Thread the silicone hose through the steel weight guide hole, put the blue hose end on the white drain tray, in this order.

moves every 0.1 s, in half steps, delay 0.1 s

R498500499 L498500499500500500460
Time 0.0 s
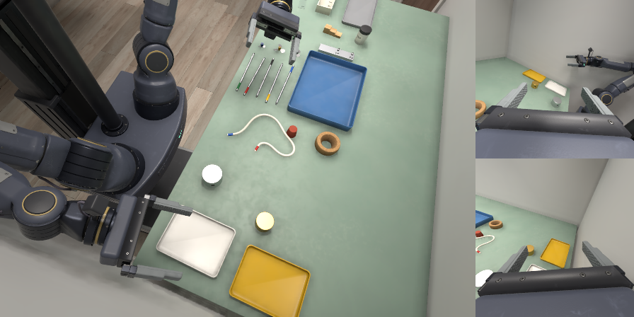C564 R481628269593534487496476403110e358589311 L524623383482511402406470514110e465583449

L495512496504504495460
L489532489513510488460
L481556482521518480500
L477576478529524475500
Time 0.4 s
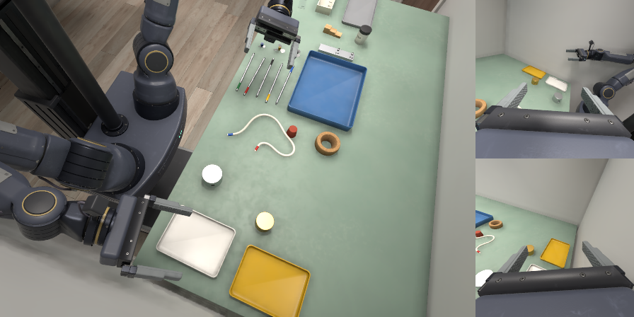C564 R481628269593534487496475403110e358589311 L522630381476521405405477519096e467584449

L474588474533528470460
L474592474536528469460
L472598472537530467470
L472604472537530465500
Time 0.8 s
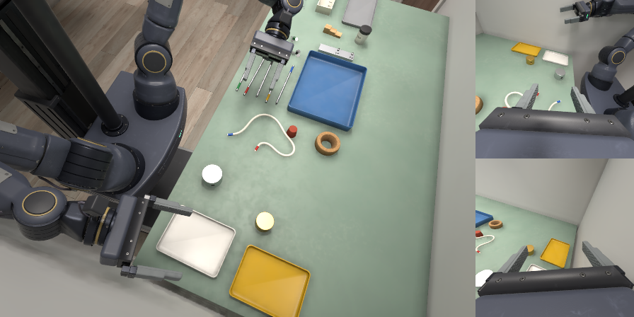C564 R481628269593534487496475403110e358589311 L517650375465550421407491535052e472585447

R499498502 L476610473534528468500
L478614474529524475500
L481606477520516482500
L485582483
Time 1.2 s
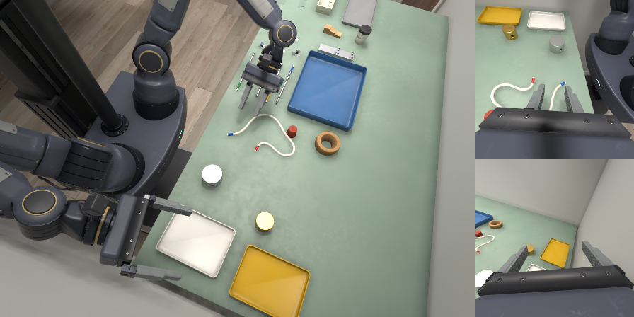C564 R481628269593534487496476403110e358589311 L512674369464571439414500550040e480588442

L490552492
hold
hold
L500498500
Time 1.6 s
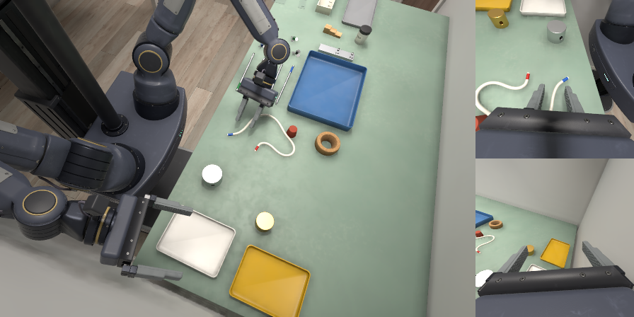C564 R481628269593534487496476403110e358589311 L511681368465572440414500550040e484590442

hold
L500502500500498500486
L498518499503496497500
L497534497506494496500
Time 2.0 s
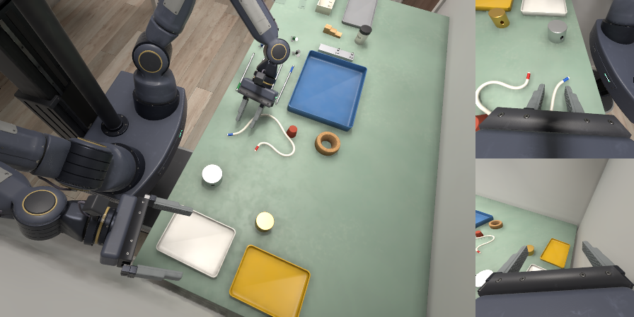C564 R481628269593534487496476403110e358589311 L512682368466573440413500549032e484590442

L497536497505496498500
L497526501
L499514502
hold
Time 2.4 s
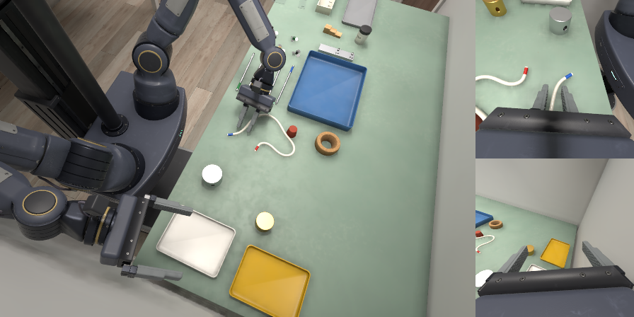C564 R481628269593534487496476403110e358589311 L511688368468574441412500548026e487592441

hold
L497498501500500500474
hold
hold
hold
